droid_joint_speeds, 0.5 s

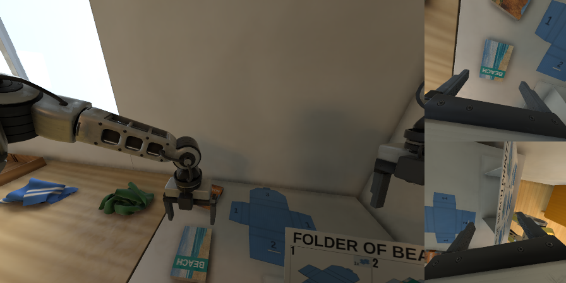R joints 140 52 -129 106 -58 97 111, 372 -283 308, -18 -8 -98, -91 -36 20, 92. L joints 117 33 -125 109 -73 65 71, 412 136 161, 0 0 -100, 9 -100 0, 110. Torso joints 426. Base. Camera 131 18 533, 89 18 -41, 20 -98 0

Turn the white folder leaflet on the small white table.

[-0.04, 0.12, 0.05, 0.00, 0.02, 0.04, 0.54, 0.19, 0.00, 0.00, 0.00, 0.00, 0.00, 0.00, 0.00, 0.00, -0.001, 0.000, 0.000, 0.000]
